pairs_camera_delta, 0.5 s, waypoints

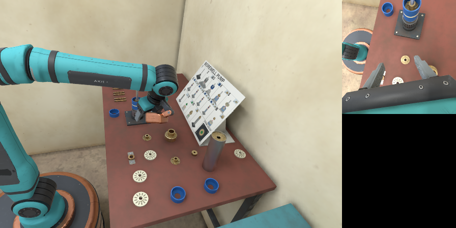R -107 3 791, -39 51 77, 73 -34 59, 74. Camera 624, 11 -81 -58

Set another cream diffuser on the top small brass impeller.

position x=+23 y=+123 z=-23 rotation rx=-0.2 ry=-1.9 rz=-1.2
